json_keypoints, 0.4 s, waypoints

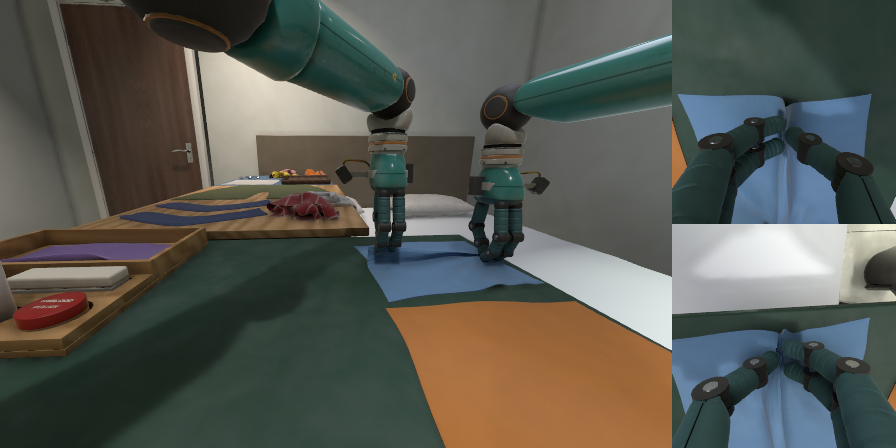R 612 -270 819, -5 -1 -100, -100 -8 6, 2, tips 0 -13 147, 12 7 146, -12 7 146. L 604 -83 839, -4 -1 -100, 100 9 -4, 0, tips 0 10 146, 12 -7 146, -12 -7 146. Base. Head 0 15. Camera 192 0 983, 97 0 -26, 0 -100 0
{"right": {"points": [618.4, -269.0, 939.1, 623.0, -268.9, 818.7, 600.8, -270.6, 819.9], "thumb": [0.0, -12.6, 146.7], "index": [11.5, 6.8, 145.6], "middle": [-11.5, 6.7, 145.9]}, "left": {"points": [609.5, -81.8, 959.4, 614.2, -81.8, 839.0, 594.3, -83.5, 839.9], "thumb": [0.0, 9.6, 146.0], "index": [11.5, -6.8, 145.8], "middle": [-11.5, -6.5, 145.7]}, "base": [0.0, 0.0, 0.000], "head": [-0.001, 0.262]}

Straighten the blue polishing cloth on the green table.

{"right": {"points": [614.7, -269.7, 938.1, 619.5, -269.6, 817.8, 599.6, -271.2, 818.6], "thumb": [0.0, -9.6, 145.5], "index": [11.5, 6.7, 145.6], "middle": [-11.5, 6.5, 146.0]}, "left": {"points": [608.9, -82.2, 959.2, 614.4, -81.9, 838.9, 594.1, -83.5, 839.7], "thumb": [0.0, 8.9, 145.7], "index": [11.5, -6.2, 145.6], "middle": [-11.5, -6.6, 146.0]}, "base": [0.0, 0.4, 0.000]}
